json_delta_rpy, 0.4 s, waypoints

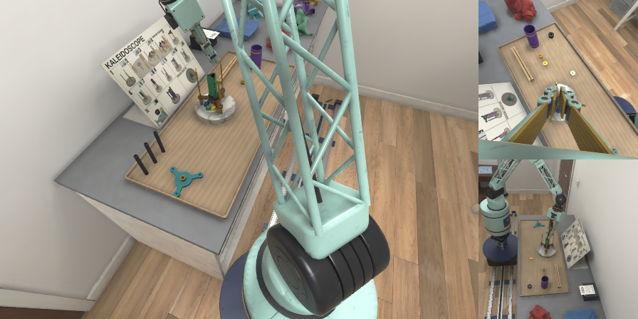R 733 -241 241, -7 -40 -92, -99 16 0, 8. Base. Camera 37 166 718, 46 -35 -82, -61 -79 0

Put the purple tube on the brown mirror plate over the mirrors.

{"arm": {"position": {"x": 38.2, "y": -98.7, "z": 3.3}, "rotation": {"roll": 8.9, "pitch": -1.6, "yaw": 5.4}, "grip": 0.36}, "base": {"forward": -0.1, "left": 0.0, "turn_left": 0.0}}
